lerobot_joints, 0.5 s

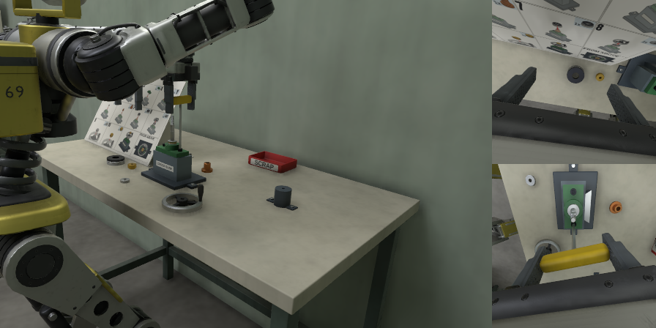R joints 119 19 -104 107 -65 79 159, 362 -23 218, 0 0 -100, 97 23 0, 83. L joints 107 65 -98 119 100 -92 54, 374 260 186, 0 0 -100, 0 -100 0, 110. Torso joints 364. Base. Camera -297 -838 388, 72 62 -30, 66 -74 6
{"right_j1.pos": 118.8, "right_j2.pos": 19.2, "right_j3.pos": -104.0, "right_j4.pos": 106.8, "right_j5.pos": -64.7, "right_j6.pos": 79.3, "right_j7.pos": 158.7, "right_grip.pos": 76, "left_j1.pos": 107.0, "left_j2.pos": 64.6, "left_j3.pos": -98.4, "left_j4.pos": 119.2, "left_j5.pos": 99.8, "left_j6.pos": -92.4, "left_j7.pos": 54.3, "left_grip.pos": 100, "t1.pos": 364.1, "forward.pos": 0.0, "left.pos": 0.0, "turn_left.pos": 0.0}

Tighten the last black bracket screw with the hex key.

{"right_j1.pos": 117.4, "right_j2.pos": 19.7, "right_j3.pos": -100.3, "right_j4.pos": 106.1, "right_j5.pos": -65.3, "right_j6.pos": 83.0, "right_j7.pos": 139.3, "right_grip.pos": 67, "left_j1.pos": 107.0, "left_j2.pos": 64.6, "left_j3.pos": -98.5, "left_j4.pos": 119.1, "left_j5.pos": 99.8, "left_j6.pos": -92.4, "left_j7.pos": 54.3, "left_grip.pos": 100, "t1.pos": 364.0, "forward.pos": 0.0, "left.pos": 0.0, "turn_left.pos": 0.0}
